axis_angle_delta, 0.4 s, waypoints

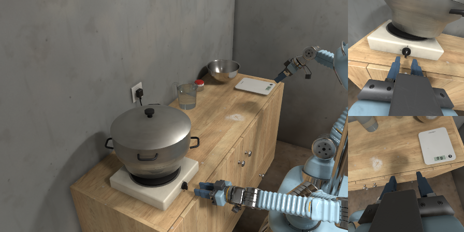R 377 -402 914, 64 0 -77, -1 -100 0, 56. L 419 431 773, 97 0 -26, 0 -100 0, 32. Camera -56 1297 1735, 47 -71 -53, -85 -53 -5

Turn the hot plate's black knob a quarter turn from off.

right position: 0.0 0.0 0.0
left position: 3.7 0.1 -2.1; rotation: -0.01 -1.00 -0.01 13.0
